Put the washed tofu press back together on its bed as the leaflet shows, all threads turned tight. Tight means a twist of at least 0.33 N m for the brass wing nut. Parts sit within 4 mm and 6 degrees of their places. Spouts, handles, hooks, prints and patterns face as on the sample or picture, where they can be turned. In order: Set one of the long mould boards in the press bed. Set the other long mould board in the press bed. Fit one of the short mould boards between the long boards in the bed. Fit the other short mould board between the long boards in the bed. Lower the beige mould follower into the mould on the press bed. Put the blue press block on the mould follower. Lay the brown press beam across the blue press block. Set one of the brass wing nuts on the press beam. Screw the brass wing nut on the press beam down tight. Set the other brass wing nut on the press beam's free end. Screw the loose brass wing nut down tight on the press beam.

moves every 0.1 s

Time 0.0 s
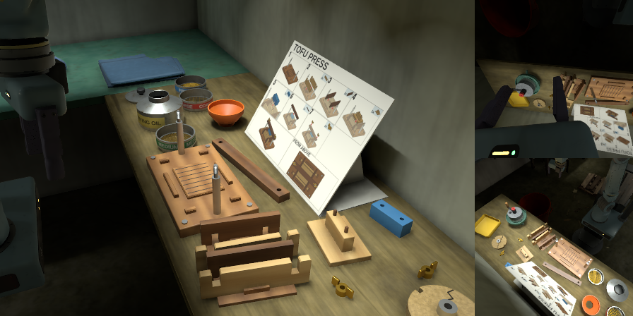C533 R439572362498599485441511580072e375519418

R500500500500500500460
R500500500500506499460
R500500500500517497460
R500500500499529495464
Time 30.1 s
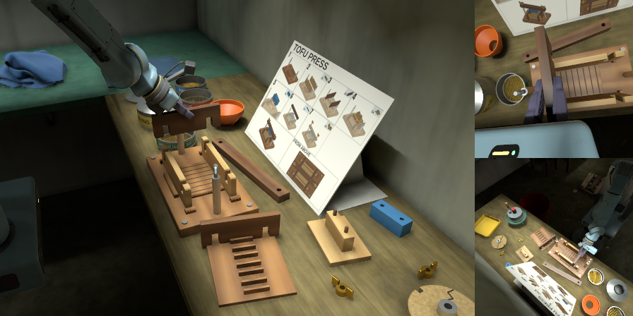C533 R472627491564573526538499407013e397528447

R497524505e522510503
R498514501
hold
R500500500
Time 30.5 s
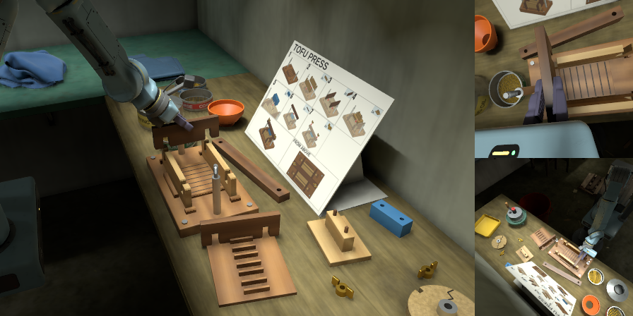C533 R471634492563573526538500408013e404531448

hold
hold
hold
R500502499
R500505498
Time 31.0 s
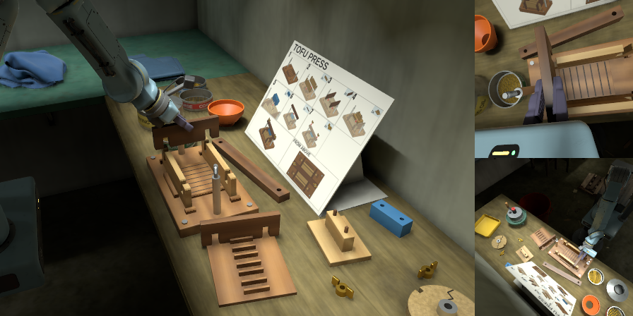C533 R471635492563573526538500408013e404531448

R500506498
R499507499499500500500
R499510500
R500512501
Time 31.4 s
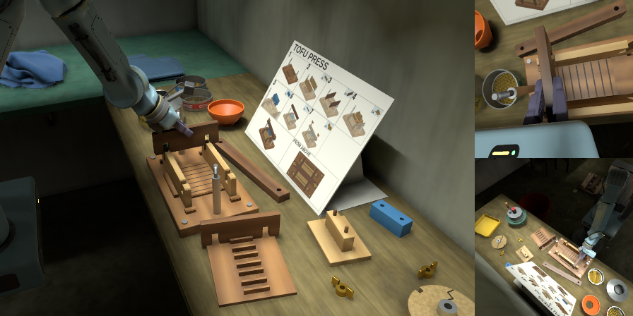C533 R471639492563573525538499407013e407533449

R501514500
R500516500
R500516500e518510496
R499516499e519511495
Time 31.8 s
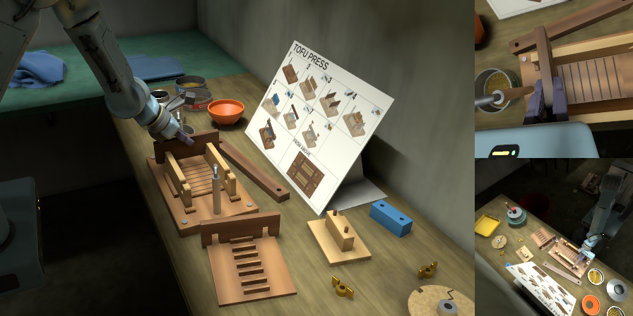C533 R471646492564573525538499407013e413537449

R500514499e516510498
R500512501e514508499
R500510500e512507498
R500506500e509505496
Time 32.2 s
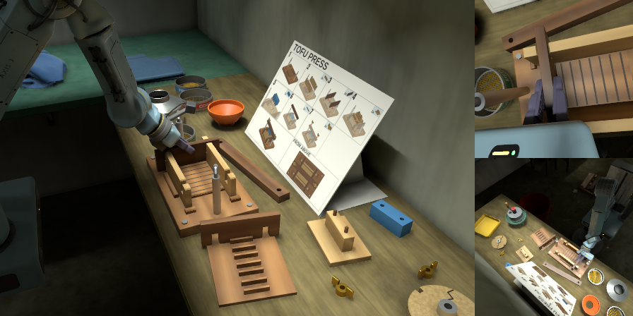C533 R471651492563573525538499408013e420540448

R499503500e505503497
Re501501499
hold
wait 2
R501499499500500500511
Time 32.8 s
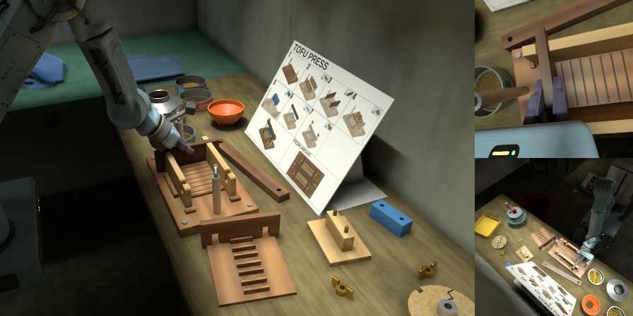C533 R471652492563573525538499408013e421541448

R501498499
R501493498
R501487498
R502475495500500501500
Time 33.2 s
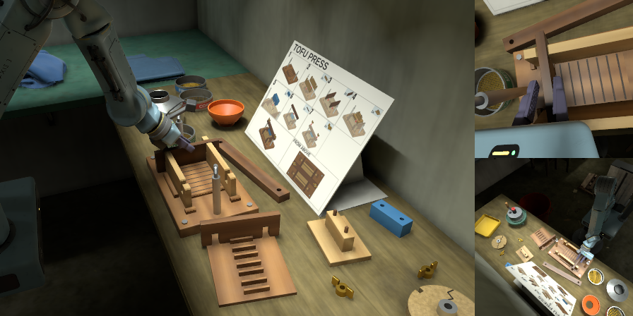C533 R472648491563573525538499408024e419539446

R505465491500501502500
R511462480499502503500
R516467471498502505500
R518476469498503505500
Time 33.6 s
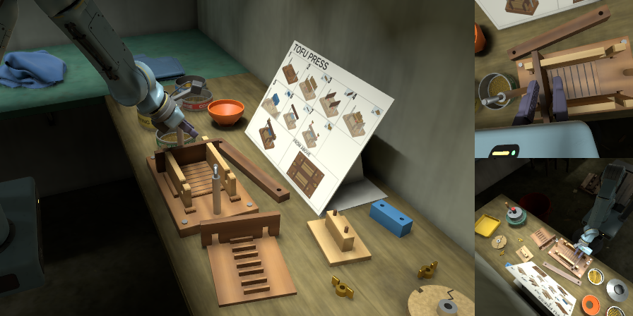C533 R476634483560576523536499407024e405530442

R516485471499503505500
R515492473499502505500
R519493467498503505500
R523495460497504506500e501503512
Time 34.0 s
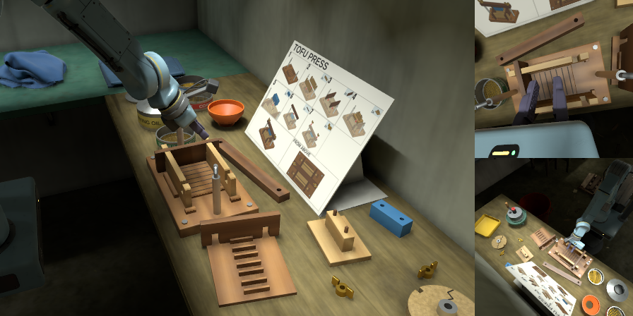C533 R483628470555581519532501405024e401528444

R526498454497504508500e511506505
R526501451498504508500e518508501
R525504453498504507500e522510499
R526507452497505508500e527513496
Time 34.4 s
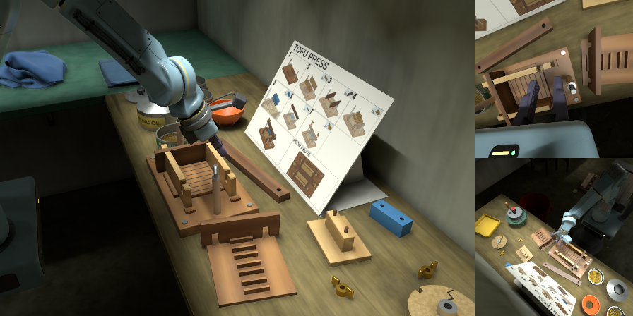C533 R494628449547587514527501404024e408532445

R526512453497505508500e531517494
R524517456498504507500e532519493
R520525462499503506500
R516532471499502504500
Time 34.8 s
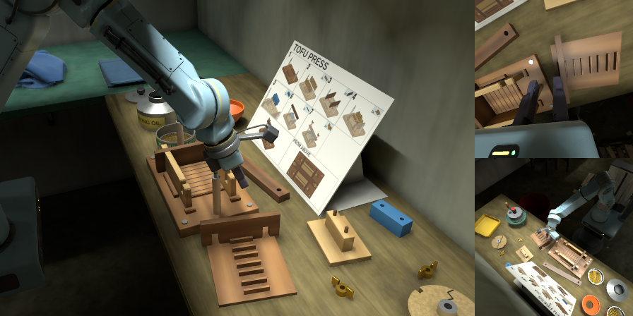C533 R504635430537592508521501402024e422540441

R510531482499502503500
R504523493
R501513498
R500505500
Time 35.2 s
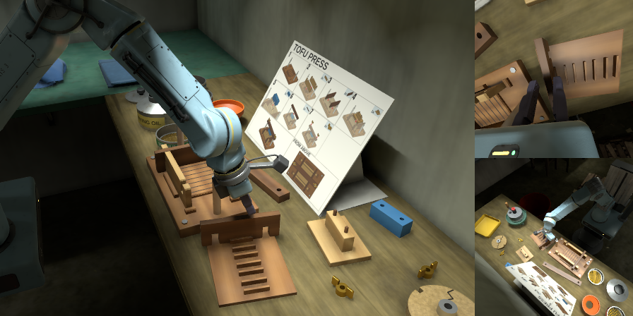C533 R507646425535594507519500402024e429546439

hold
hold
hold
R501507502
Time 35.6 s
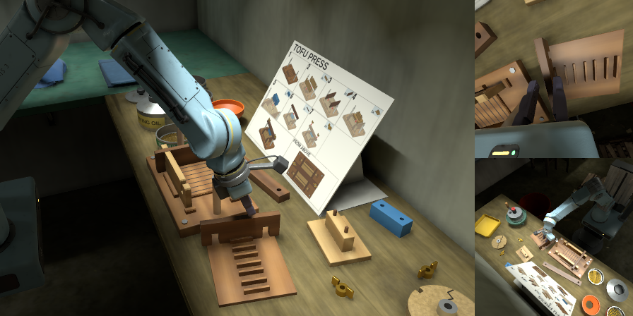C533 R507646425535593507519500402024e429546439

R502514503
R502518503
R501517502500500499500
R500515502
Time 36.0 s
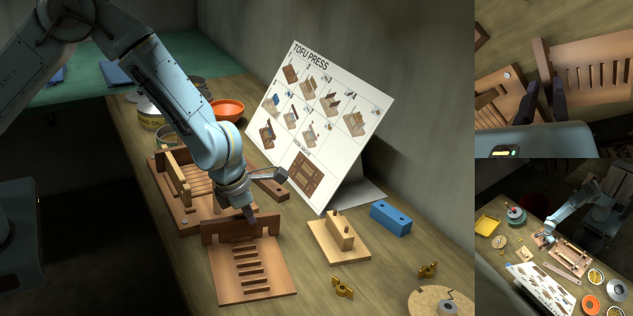C533 R508654426535593507519500402024e433549439

R500512502
R499507502
R499504501
hold
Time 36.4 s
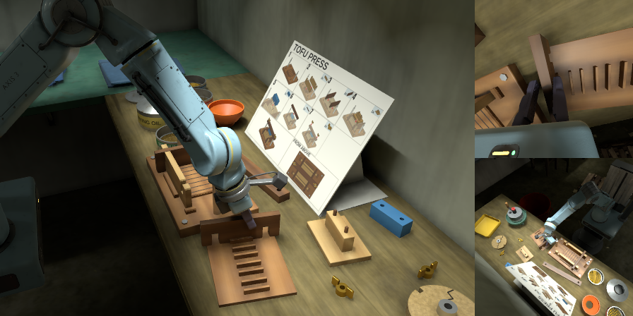C533 R508657427535593507519500402024e435551438

R500501501
hold
R500500500499500500476
R500500500
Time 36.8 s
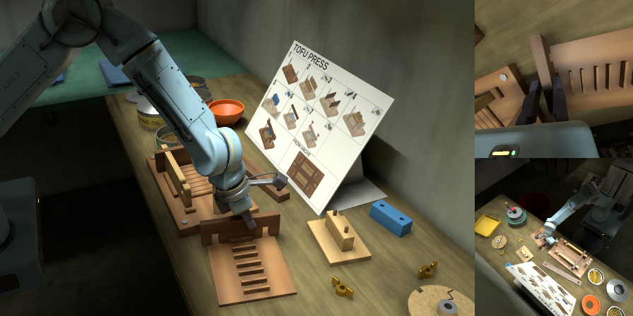C533 R507657427535594507519500402015e435551438

hold
hold
hold
hold
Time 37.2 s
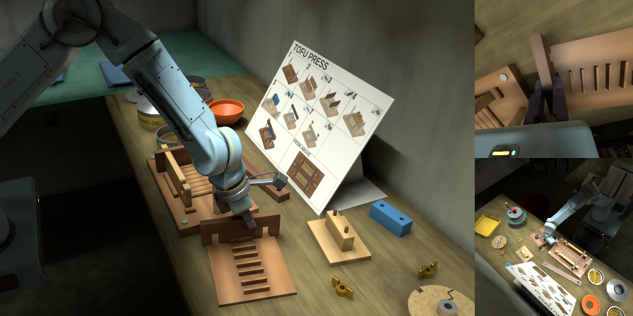C533 R508657427535594506519500402013e435551439

hold
hold
R500490500
R500478500
R499464501
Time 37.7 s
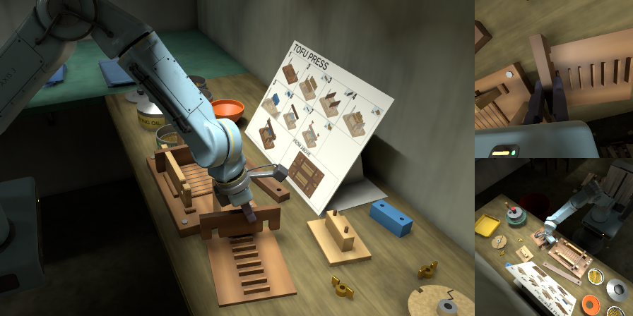C533 R507650427535593506519500402013e432549440

R499454502500499500500
R498448505
R497447507500499500500
R494446511500498500500
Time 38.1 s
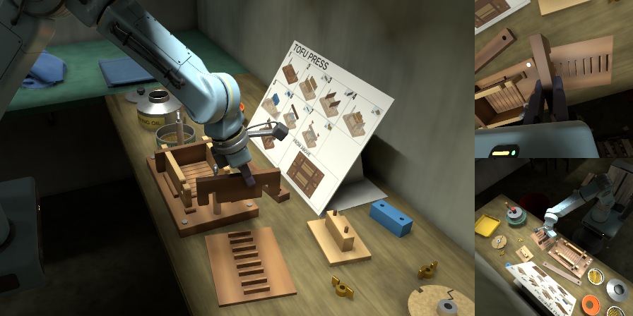C533 R506628429535593507521500402013e422541444

R491448515500497500500e471480501
R486456524500496500500
R481465532500495501500
R476484540500493501500
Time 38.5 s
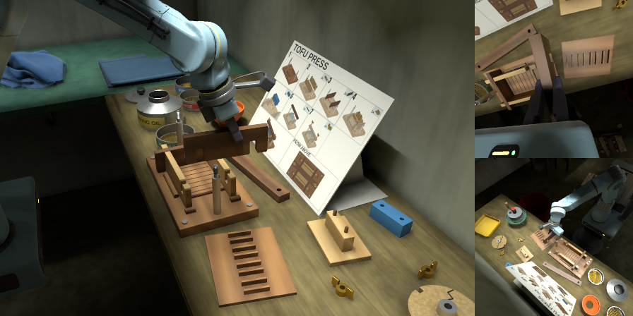C533 R499610441534593510527500404013e409533445

R474502543500492500500
R476521539500493500500
R481535532500495501500
R488544520500497501500
